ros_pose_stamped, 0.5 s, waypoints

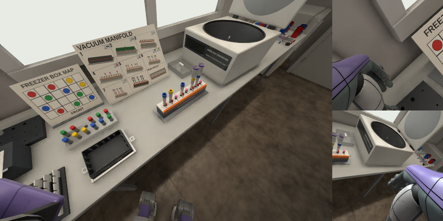R 358 -352 1114, 0 0 -100, 100 0 0, 96, tips 15 -12 123, 21 106 124, 4 106 125, -13 107 122. L 251 723 917, 0 -1 -100, -78 -62 0, 35, tips 15 -22 124, 24 -72 125, 6 -72 125, -10 -40 66. Base. Head 12 54. Camera 174 15 1244, 57 12 -81, 21 -98 0
right_pose: {position: {x: 0.3578, y: -0.3518, z: 1.1143}, orientation: {x: -0.707, y: -0.707, z: -0.001, w: 0.000}}
right_gripper: {position: 0.0960}
right_thumb: {thumb_x: 0.0149, thumb_y: -0.0121, thumb_z: 0.1231}
right_index: {index_x: 0.0211, index_y: 0.1057, index_z: 0.1242}
right_middle: {middle_x: 0.0040, middle_y: 0.1063, middle_z: 0.1253}
right_ring: {ring_x: -0.0125, ring_y: 0.1067, ring_z: 0.1216}
left_pose: {position: {x: 0.2507, y: 0.7226, z: 0.9172}, orientation: {x: 0.901, y: -0.435, z: 0.004, w: 0.003}}
left_gripper: {position: 0.0352}
left_thumb: {thumb_x: 0.0146, thumb_y: -0.0215, thumb_z: 0.1243}
left_index: {index_x: 0.0237, index_y: -0.0716, index_z: 0.1251}
left_middle: {middle_x: 0.0061, middle_y: -0.0718, middle_z: 0.1251}
left_ring: {ring_x: -0.0098, ring_y: -0.0403, ring_z: 0.0658}
base: {forward: 0.0000, left: 0.0000, turn_left: 0.000}
head: {pan: 0.208, tilt: 0.948}

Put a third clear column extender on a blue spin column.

right_pose: {position: {x: 0.3580, y: -0.3518, z: 1.1141}, orientation: {x: -0.707, y: -0.707, z: 0.000, w: 0.000}}
right_thumb: {thumb_x: 0.0149, thumb_y: -0.0120, thumb_z: 0.1231}
right_index: {index_x: 0.0211, index_y: 0.1056, index_z: 0.1243}
right_ring: {ring_x: -0.0126, ring_y: 0.1067, ring_z: 0.1216}
left_pose: {position: {x: 0.2200, y: 0.7820, z: 0.8545}, orientation: {x: 0.903, y: -0.429, z: 0.001, w: 0.000}}
left_gripper: {position: 0.0351}
left_thumb: {thumb_x: 0.0147, thumb_y: -0.0210, thumb_z: 0.1239}
left_index: {index_x: 0.0237, index_y: -0.0715, index_z: 0.1251}
left_middle: {middle_x: 0.0061, middle_y: -0.0719, middle_z: 0.1251}
left_ring: {ring_x: -0.0098, ring_y: -0.0406, ring_z: 0.0657}
head: {pan: 0.211, tilt: 0.947}
